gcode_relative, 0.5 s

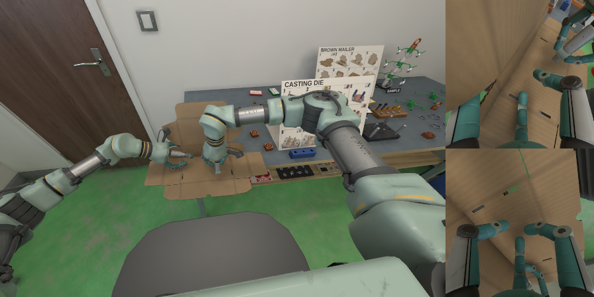R 479 -36 33, 2 1 -100, -52 85 0, 25, tips 0 -29 143, 14 8 138, -14 8 138. L 544 85 37, 19 -78 -60, -55 -59 59, 50, tips 0 34 147, 31 -17 147, -27 -9 145. Base. Head -8 48. Camera 102 -9 561, 66 -9 -74, -14 -99 0

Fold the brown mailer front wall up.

T1 G91 G1 X-15.6 Y3.9 Z10.0 A3.4 B-4.0 C6.0 S53.8
T1 M100 (thumb) 0.0 -16.9 7.4
T1 M100 (index) 27.8 16.0 15.3
T1 M100 (middle) -28.2 16.1 15.3
T2 G91 G1 X-0.3 Y0.0 Z-1.6 A0.0 B0.0 C0.0 S62.1
T2 M100 (index) -1.2 0.9 -0.5
T2 M100 (middle) -5.9 -6.6 0.1
